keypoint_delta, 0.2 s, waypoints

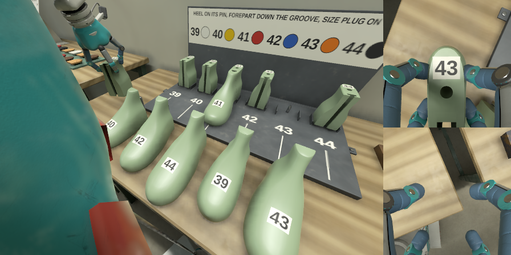R 443 86 -142, 25 95 19, -14 23 -96, 65, tips 0 -40 123, 39 0 123, 0 39 123, -39 0 123. L -259 159 472, 5 93 36, 80 -25 54, 43, tips 0 27 122, 28 0 122, 0 -29 122, -28 0 122. Base. Head 51 43. Camera 312, 0 68 73, 100 0 0

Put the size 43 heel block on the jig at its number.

R500500500501500504500502496t500500500i500500500m500500500r500500500 L534462496492504491515497510t500473485i461500475m500539476r538500476 B500500500
